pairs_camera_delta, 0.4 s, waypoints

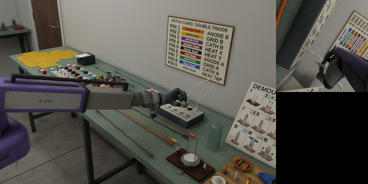R 257 57 1242, 93 29 -21, 33 -44 83, 0, tips 18 37 104, 19 59 103, 7 33 70, -8 28 64, -17 31 57. Base. Camera 708, 1 -90 -43

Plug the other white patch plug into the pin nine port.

position x=+12 y=+18 z=+14 rotation rx=-0.1 ry=-0.3 rz=+0.5 thumb thumb_x=+1 thumb_y=+6 thumb_z=-3 index index_x=+1 index_y=-5 index_z=-3 middle middle_x=+0 middle_y=+0 middle_z=+0 ring ring_x=+0 ring_y=+0 ring_z=-1 little little_x=+1 little_y=+0 little_z=+1 | base forward=+0 left=+0 turn_left=+0.0
